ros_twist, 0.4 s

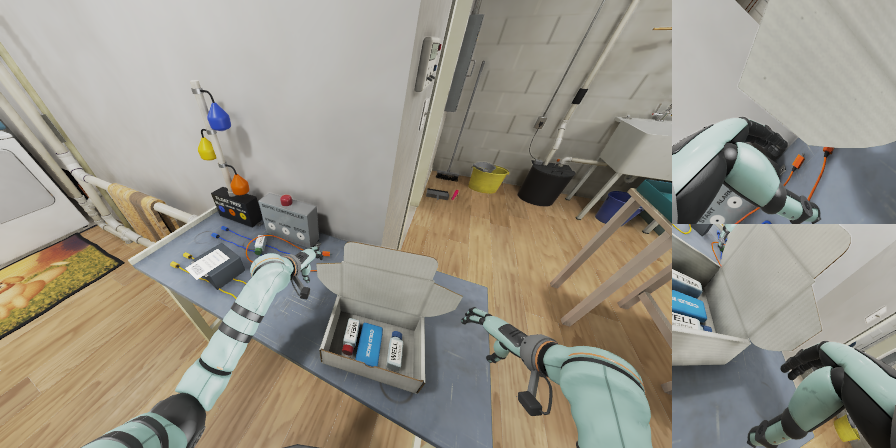R 389 -277 129, 24 5 -97, 88 41 24, 68, tips 13 -1 105, 17 79 106, 3 79 105. L 566 132 112, 32 -11 -94, -88 32 -34, 68, tips 12 1 105, 18 -79 106, 4 -80 105. Base. Camera 123 9 646, 78 9 -62, 11 -99 -1

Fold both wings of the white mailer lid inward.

right_twist: {linear: {x: 0.165, y: -0.008, z: -0.027}, angular: {x: 0.10, y: -0.13, z: -0.66}}
right_gripper: {position: 0.068}
right_thumb: {thumb_x: 0.000, thumb_y: 0.000, thumb_z: 0.000}
right_index: {index_x: 0.000, index_y: 0.000, index_z: 0.000}
right_middle: {middle_x: 0.000, middle_y: 0.000, middle_z: 0.000}
left_twist: {linear: {x: 0.001, y: 0.000, z: -0.001}, angular: {x: 0.00, y: 0.00, z: 0.00}}
left_gripper: {position: 0.068}
left_thumb: {thumb_x: 0.000, thumb_y: 0.000, thumb_z: 0.000}
left_index: {index_x: 0.000, index_y: 0.000, index_z: 0.000}
left_middle: {middle_x: 0.000, middle_y: 0.000, middle_z: 0.000}
cmd_vel: {linear: {x: 0.000, y: 0.000}, angular: {z: 0.000}}
